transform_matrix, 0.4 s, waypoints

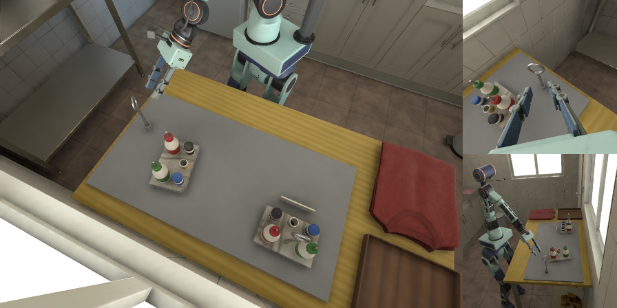R 536 -56 205, 66 -16 -74, -24 -97 0, 40. Base. Camera 735 506 803, -32 -29 -90, -71 71 2
matrix: 0.714 -0.243 0.656 0.536 -0.178 -0.970 -0.164 -0.056 0.677 0.000 -0.736 0.205; gripper: 0.040
base: 0.000 0.000 0.000

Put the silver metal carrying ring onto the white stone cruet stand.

matrix: 0.714 -0.248 0.655 0.560 -0.182 -0.969 -0.168 -0.061 0.676 0.001 -0.737 0.144
